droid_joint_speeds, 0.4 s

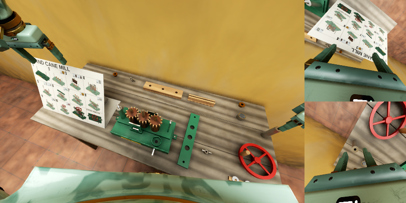R joints 64 85 -80 86 113 -82 -5, 367 -572 134, -2 1 -100, -49 87 2, 46. L joints 122 69 -112 96 128 -103 58, 483 425 340, 15 1 -99, -1 100 1, 110. Torso joints 376. Base. Camera 125 4 622, 57 4 -82, 6 -100 0

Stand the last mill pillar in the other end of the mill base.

[-0.05, -0.04, -0.02, -0.05, -0.03, 0.09, -0.05, 0.58, 0.00, 0.00, 0.00, 0.00, 0.00, 0.00, 0.00, 0.00, 0.000, 0.000, 0.000, 0.000]
